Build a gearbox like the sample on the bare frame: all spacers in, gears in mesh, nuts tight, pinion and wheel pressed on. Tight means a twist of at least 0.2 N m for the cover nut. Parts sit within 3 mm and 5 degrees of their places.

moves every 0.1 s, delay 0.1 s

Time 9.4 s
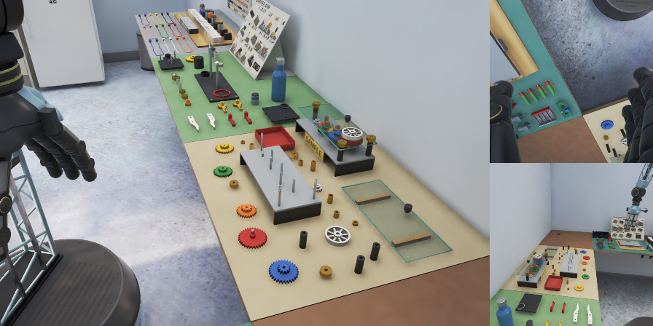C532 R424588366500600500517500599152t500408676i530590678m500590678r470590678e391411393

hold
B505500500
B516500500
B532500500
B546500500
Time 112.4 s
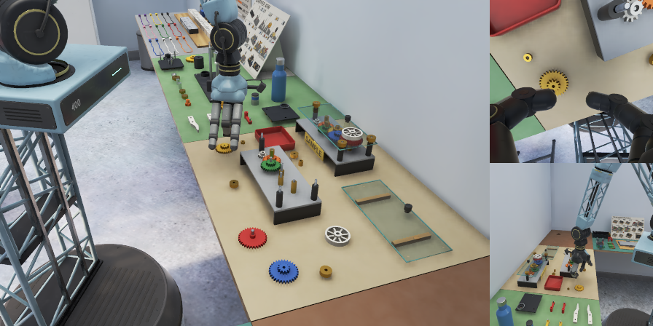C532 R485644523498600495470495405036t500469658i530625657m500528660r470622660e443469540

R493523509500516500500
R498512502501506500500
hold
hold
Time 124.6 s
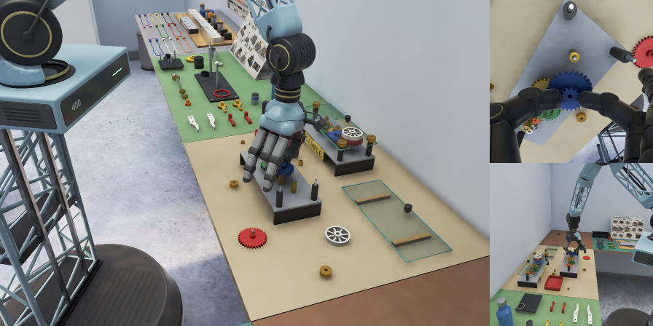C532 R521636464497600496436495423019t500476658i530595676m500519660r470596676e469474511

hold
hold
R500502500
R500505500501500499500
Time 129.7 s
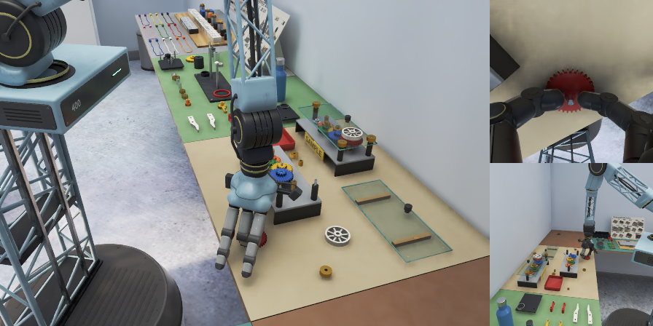C532 R503659426498600496466495406013t500480658i530625657m500516660r470620661e484482464

Rt500504500m500495500
Rt500504500m500495500
Rt500501499i500499501m500497498r500504496
Rt500501498i500494505m500495497r500501499
Ri500493506r500499500
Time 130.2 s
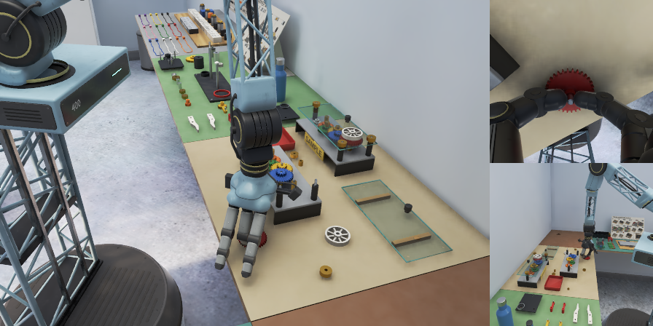C532 R503659426498600496466495406008t500482658i530623658m500512660r470619662e484482464

Rt500504498i500493506m500494497r500499501
R500497500i500493505m500495498
R500491500r500501499
R501482501i500496503
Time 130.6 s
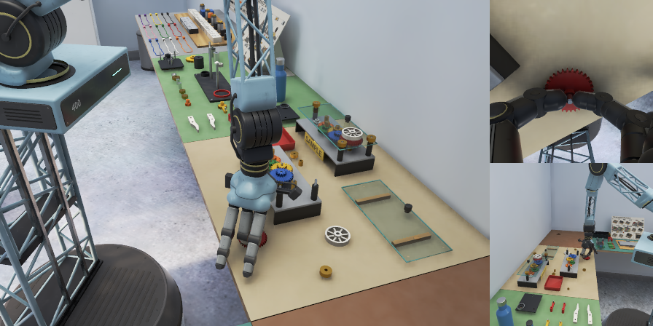C532 R503658426498600496466495406006t500482658i530614665m500512660r470617664e483481465

R502472502i500495503m500494497r500499501
R504462505t500504498i500493504m500493496r500496503
R508453509t500505498i500493504m500492496r500495504
R514448516i500493504m500491496e473471538
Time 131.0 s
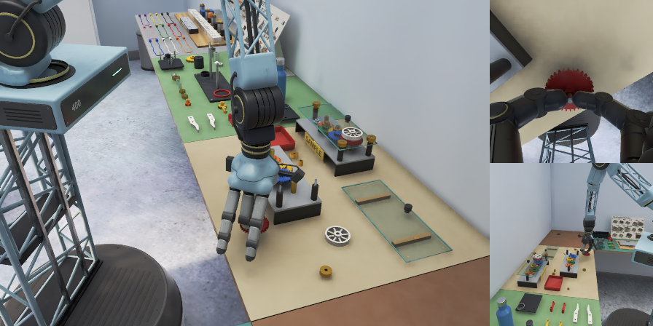C532 R504643428499600496466496406006t500483658i530607669m500512660r470614666e476471475

R520447524t500506497i500494504m500491495r500496503e470471537
R528452532t500507497i500493504m500490495e473478540
R537464542i500493504r500497502
R542484548
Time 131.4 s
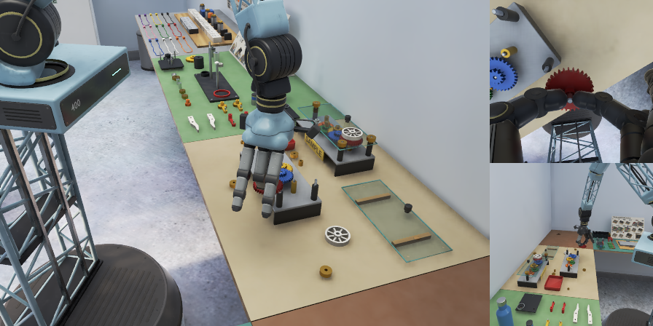C532 R515624440499600496466496406006t500483658i530600674m500512661r470610669e465462490

R541509548i500495502m500489494r500498501
R533528539
R520534524r500497502
R509527511r500496502
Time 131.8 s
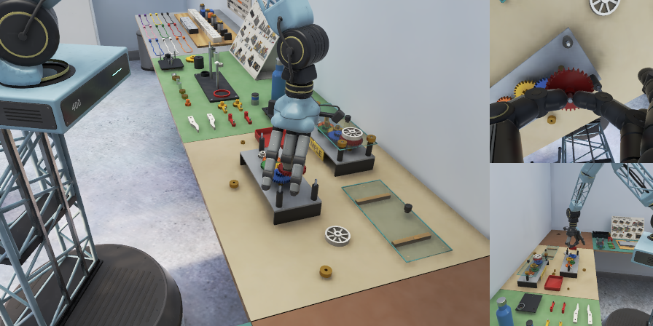C532 R528632456498600495466494406006t500483658i530595676m500512661r470607670e471472501

R502514502
hold
R500500500r500496502
hold
